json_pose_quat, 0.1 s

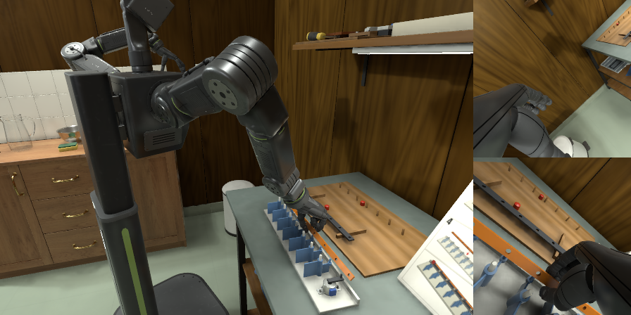R 293 -470 851, -1 4 -100, 91 -41 -2, 3, tips 14 31 103, 19 46 104, 5 48 104, -8 35 51, -18 34 46. L 291 359 1231, 0 0 -100, -90 43 0, 81, tips 13 10 103, 18 -89 104, 3 -90 105, -11 -90 102, -24 -88 86. Camera -208 -868 1310, 52 77 -36, 82 -58 -4
{"right": {"position": [0.293, -0.470, 0.851], "rotation": [0.020, -0.838, -0.545, -0.008], "gripper": 0.003, "thumb": [0.014, 0.031, 0.103], "index": [0.019, 0.046, 0.104], "middle": [0.005, 0.048, 0.104], "ring": [-0.008, 0.035, 0.051], "little": [-0.018, 0.034, 0.046]}, "left": {"position": [0.291, 0.359, 1.231], "rotation": [0.002, 0.535, -0.845, 0.001], "gripper": 0.081, "thumb": [0.013, 0.010, 0.103], "index": [0.018, -0.089, 0.104], "middle": [0.003, -0.090, 0.105], "ring": [-0.011, -0.090, 0.102], "little": [-0.024, -0.088, 0.086]}}

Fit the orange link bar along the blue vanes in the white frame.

{"right": {"gripper": 0.000, "thumb": [0.014, 0.039, 0.101], "index": [0.018, 0.042, 0.103], "middle": [0.005, 0.044, 0.103], "ring": [-0.009, 0.036, 0.049], "little": [-0.018, 0.034, 0.045]}, "left": {"rotation": [0.003, 0.535, -0.845, 0.001]}}
